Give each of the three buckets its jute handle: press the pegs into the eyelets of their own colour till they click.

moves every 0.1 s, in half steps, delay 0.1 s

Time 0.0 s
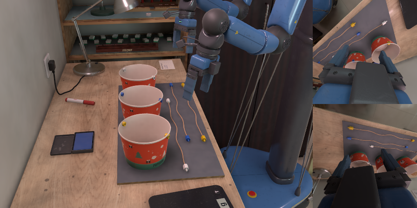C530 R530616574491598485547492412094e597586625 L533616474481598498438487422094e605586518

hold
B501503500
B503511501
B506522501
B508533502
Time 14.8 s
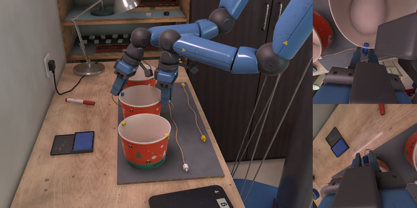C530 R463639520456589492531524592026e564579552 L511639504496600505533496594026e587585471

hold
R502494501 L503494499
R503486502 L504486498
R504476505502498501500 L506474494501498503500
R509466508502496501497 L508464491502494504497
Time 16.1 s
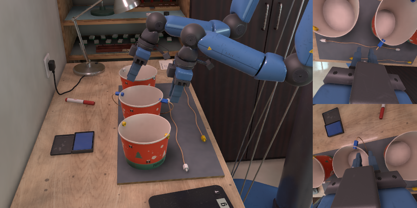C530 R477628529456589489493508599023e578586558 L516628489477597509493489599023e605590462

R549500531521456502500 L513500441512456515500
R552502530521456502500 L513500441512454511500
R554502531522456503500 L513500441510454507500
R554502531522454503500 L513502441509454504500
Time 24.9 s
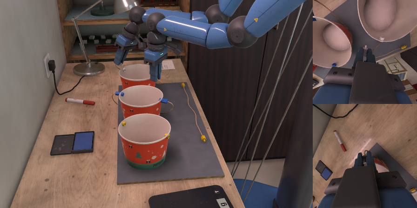C530 R459633580459591504552520583014e563580570 L501634540497600508554495584014e569571490

R491514506 L519516529
R491522506498502499500 L522522539500502500500
R497520505 L518520538
R503514502 L509514533
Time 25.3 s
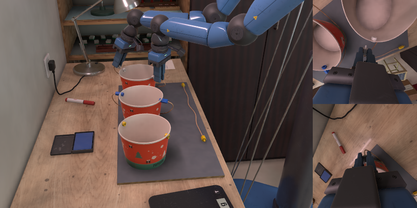C530 R457636582459591504553520582014e561578571 L505638546498600508555495583014e570570494

R507508497 L503508521
R509502494 L495500511
R510500492 L490498508
R511500491 L489498505
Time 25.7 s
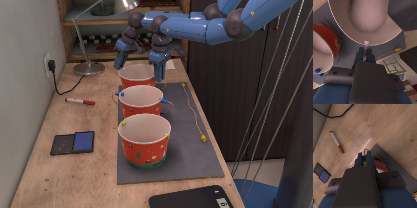C530 R459639581459591504554521582014e562579571 L505640551498600508555495583014e568567497

R513502492498500499500 L488498507501500503500
R513504492498500496500 L486496510502500504500
R517506490496500495500 L483496510504500505500
R519508486496498495500 L481496511
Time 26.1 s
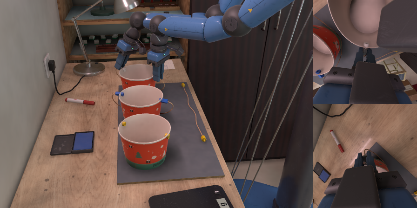C530 R460639580459591504554521582014e563580570 L504640552498600508555495583014e566564499

R518508488497498493500 L482496512503500507500
R519508486496498492500 L479494513504500508500
hold
L483494510
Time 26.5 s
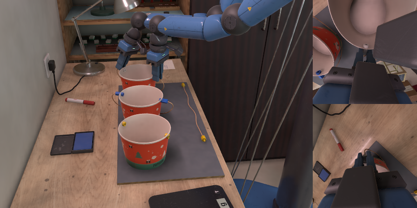C530 R461639579459591504554521582014e564580570 L503640552498600507555495583014e565563499

R513506492 L486496510504500505500
R509506494498500496500 L488496507
R505504496 L492496504502500504500
R501500498499500497500 L498498503502500501500
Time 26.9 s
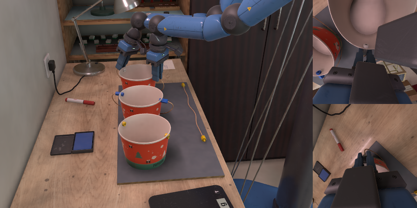C530 R461639580459591503554521582014e564580570 L503640552497600508555495583014e565563499

R499500502500500500500 L500498500500500500500
R499498502 L504500498
R499498502
R497498501502502501500 L504500498
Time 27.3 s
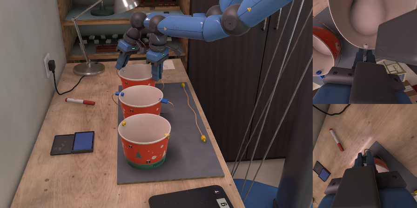C530 R461639580460591503554521582014e564580570 L503640552497600508555495583014e565564499

L504500498499502497500
hold
hold
R498498503501500503512 L504500498498500499512
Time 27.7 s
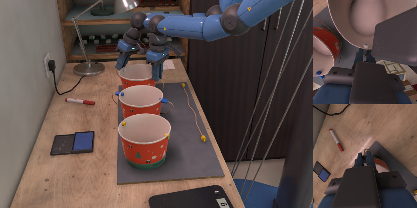C530 R461639580460591504554521582014e564580570 L503640552498600508555495583014e565563499

hold
hold
R497498501
R498498499500500500500 L500500500
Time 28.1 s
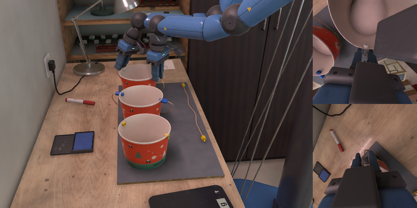C530 R461639580459591504554521582026e564580570 L503640552498600507555495583026e565563499

hold
R500500500
hold
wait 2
R502494501 L502492497
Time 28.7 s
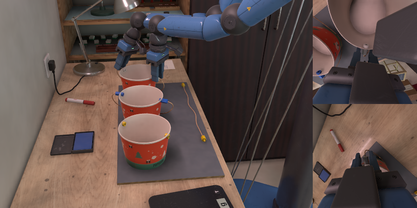C530 R460639580459591504554521582026e564580570 L503640552498600507555495583026e565563499

R503486502 L505484496
R506474502503498499500 L507474493502496501500
R511464502503494499497 L509464489503492502497
R521460505506486499500 L514462478505486503500
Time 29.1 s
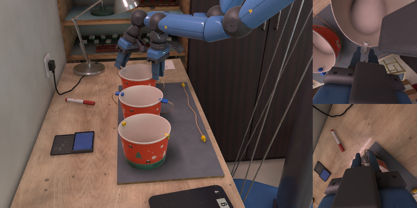C530 R461636580459591504553520582026e565581570 L504636551498600508554495584026e567566498

R530464506510478499500 L520464470507478507500
R540476505514470500500 L525474463511468509500
R549488506519462501500 L527486456513458509500
R553496507520458499500 L530496452515454510500
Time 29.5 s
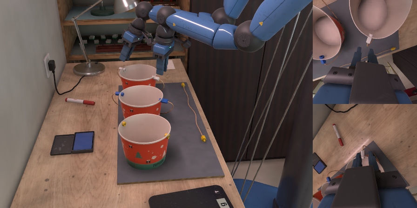C530 R467628581458591504539514591023e571583570 L508629545491599513540492591023e577576489

R555500508521458497500 L531500451517454511500
R555500508521456497500 L529500450518454509500
R556502506522456496500 L529500450519452508500
R556502506524456497500 L529502450520452506500
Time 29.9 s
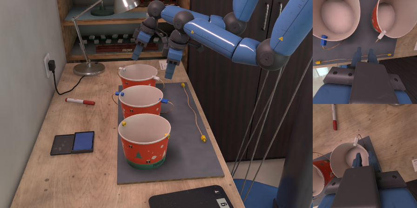C530 R480628583458591505507498600023e582587569 L515628534477595519507482598023e591585477

R558502507524454497500 L530502448519454503500
R558502507523454494500 L530502448517454500500
R558502507523452494500 L530502448515452496500
R558508507523452494500 L530506448516452491500
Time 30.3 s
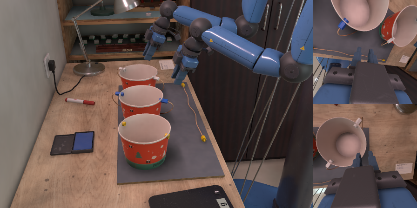C530 R491628584459591506476483596023e594590568 L521628524468592523477469592023e606589466

R555514508522452493500 L529512450514452490500
R553522507518450491500 L528520451511450488500
R552526506516450491500 L528526454507450486500
R548532508509450489500 L525532456501452484500
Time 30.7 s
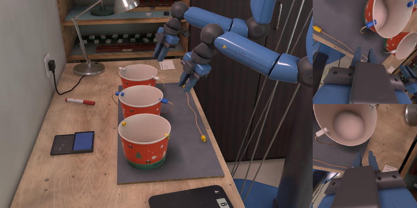C530 R503630586461592507443470576023e605590566 L527630513466592521443462573023e615590459

R544534506503450488500 L523534458498452482500
R544536506499450487500 L524536461493450481500
R544536506495448487500 L524536461489450481500
R542534506491448489500 L523536462488452482500
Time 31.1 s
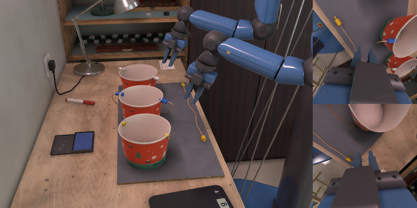C530 R515639587469595496413474542023e609590565 L534639502473596507413473541023e618590458

R543534507488450492500 L521536461487452484500
R547536505486454493500 L522536460483456486500
R547536505483458493500 L525536459481460485500
R543532505481466492500 L523534462483468486500
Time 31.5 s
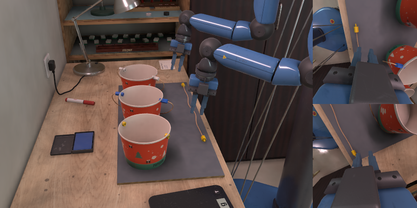C530 R524646589479596480403481513023e608590565 L538646494485598491402486512023e615590459

R535528505483476493500 L520530467485478490500
R525520505486486496500 L514522476488488492500
R519514503491494496500 L510514485492494494500
R510506499495498497500 L506506492495498497500
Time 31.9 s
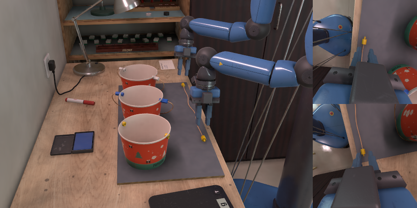C530 R533653590491592462401486492023e604590567 L543653486498597476400496491023e613590460

R503500499
hold
hold
hold
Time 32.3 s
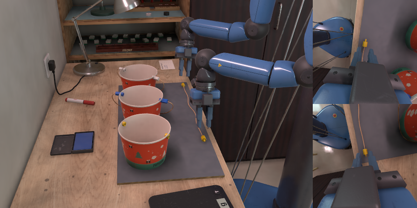C530 R535654590492591460401488491023e604590568 L544654485500597474400497490023e613590461

R499508497 L501508498
R500518493 L502518494
R499530487 L501530488
R498536482 L499538487
R497532483 L499534490
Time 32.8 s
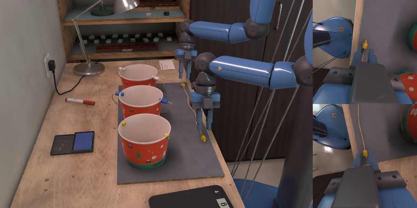C530 R534658588492591460401488491023e604590567 L544658484500597474400497491023e613590460

R498526489 L500526493
R499516494 L501516496
R499508497 L501508498
L501504498
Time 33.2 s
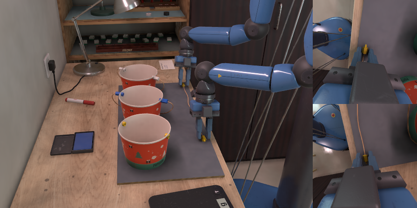C530 R534663586493591460401488491023e604590568 L544664482500597474400497491023e613590460

hold
hold
R501500498500500500477 L500498500500500500477
hold
L500500500
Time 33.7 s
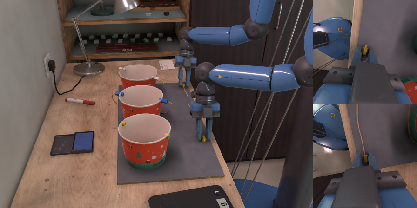C530 R534664586492591460401488491023e604590568 L544665482500597474400497491023e613590460

R500500500
hold
hold
hold
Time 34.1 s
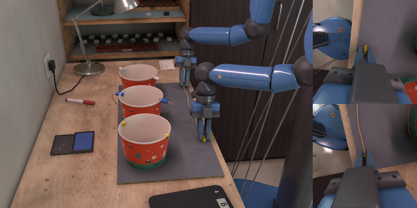C530 R534664586492591460401488491014e604590568 L544665482500597474400497491014e613590460

hold
R501494503503500499500 L501494503502502501500
R501484503504500501500 L501490503503502502500
R500470500508504503500 L501480503505504503500
R499456494511510505500 L499470502507508507500
R495440482513518506500 L497460498511516509500
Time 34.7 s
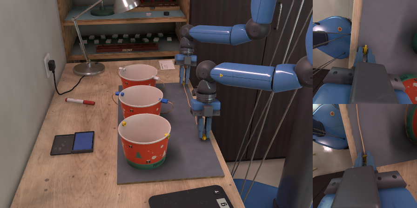C530 R534660586491593463401487492014e606590566 L544662482497597476400496492014e615590459

R491426470516526506500 L496452492512524511500
R490420457516532506500 L494450484511530512500
R487424448512536508500 L490450476510534514500
R483432436507540507500 L487450472507538514500
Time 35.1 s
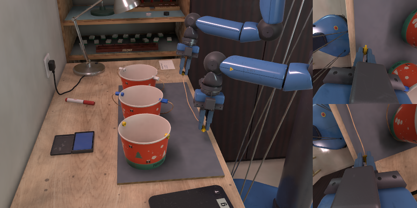C530 R532645580481596477402483509014e616590562 L543652481486598486401487509014e623590455

R480442426504540508500 L486450471503540517500
R480456419499538509500 L487452469502538516500
R479470413494538508500 L487452469499538516500
R479480406490538508500 L483456467496538517500
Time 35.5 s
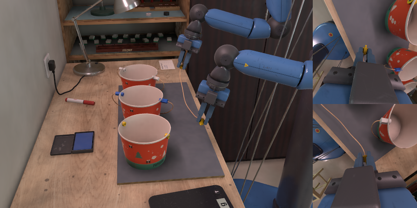C530 R528632564470595488410476536014e624588565 L540641474472596497410475536014e633589454

R479484402487538505500 L484462463493536514500
R479486402482538502500 L480470458489534509500
R478486401478536497500 L476476453484534506500
R478488396474536492500 L472482448479536503500
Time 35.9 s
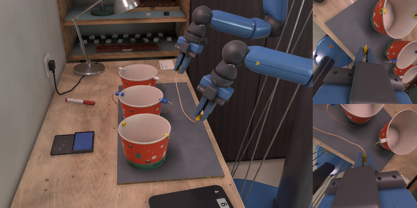C530 R524628545464593490423476560014e621589570 L537633467463593501425469558014e637588457

R478488393473536489500 L471486442477538499500
R478488393473536489500 L471488442477536499500
R478488396473536489500 L470488441477536499500
R479492395473538489500 L471488439478536497500
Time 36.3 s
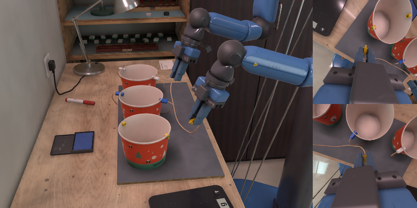C530 R519625519465592482446495584014e607590567 L530629454461592497448480583014e631589460

R478494396475538490500 L471488439478536497500
R471496406478538493500 L472488445479538495500
R464498421482540495500 L473492451480538494500
R449500444484540499500 L475498462480536494500
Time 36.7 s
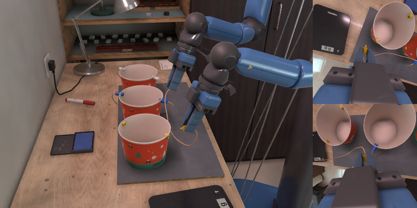C530 R514624497465591476472514595014e596589558 L523627440462592493473496596014e622590460

R431502466484540502500 L479504474482536495500
R417504483486538503500 L485508487484536494500
R410506495489536502500 L488512497486536496500
R407510491487536501500 L490514501487534494500
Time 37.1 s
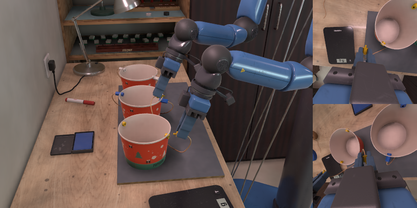C530 R499624487458588478502525597014e586587550 L519627434464593491501510600014e615590459

R409516482486536503500 L490514501487534494500
R418520471487534501500 L490514501487532494500
R428522464487530501500 L490514501489530495500
R443520459489524502500 L492514502492524497500
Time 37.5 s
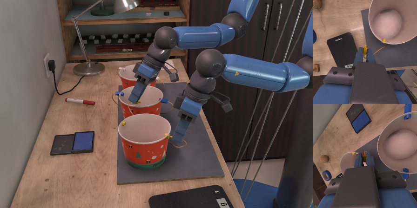C530 R480628483452586482527535590015e572580541 L516631434466594491528519594014e612590458

R457518457492520502500 L493510503495518497500
R472514462494512501500 L496506502495512497500
R483510472497506501500 L496504502497506498500
R491506482
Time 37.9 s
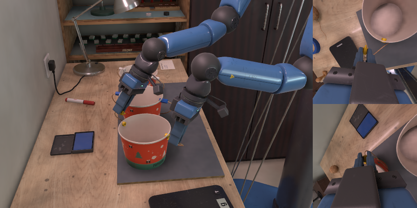C530 R470632474449584484539540583015e563572532 L515633434468594492541522588014e610590458

R495502489 L499502502500502500500
R498500496502500501500
R500500500
hold
